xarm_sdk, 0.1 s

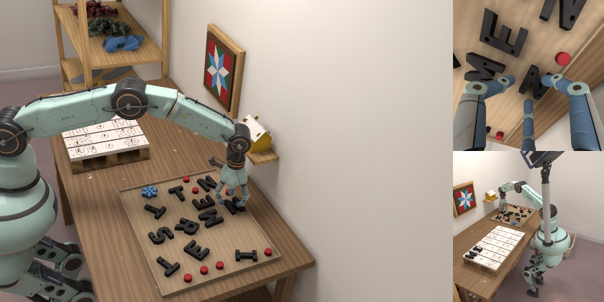R 587 -276 51, 0 1 -100, 100 -1 0, 50, tips 0 -34 146, 28 17 146, -29 16 146. Base. Camera -41 -1250 1077, 42 70 -58, 88 -46 9
arm.set_servo_cartesian([587.0, -276.0, 51.3, -179.9, -0.7, 89.2])
arm.set_gripper_position(301)
arm.move_thumb(0.0, -33.6, 146.4)
arm.move_index(28.2, 16.7, 146.2)
arm.move_middle(-28.8, 16.5, 146.4)
base.move(0.0, 0.0, 0.0)

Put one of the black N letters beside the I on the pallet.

arm.set_servo_cartesian([587.0, -276.0, 49.3, -180.1, -0.5, 89.2])
arm.set_gripper_position(302)
arm.move_thumb(0.0, -33.8, 146.7)
arm.move_index(28.3, 16.9, 146.2)
arm.move_middle(-28.9, 16.5, 146.4)
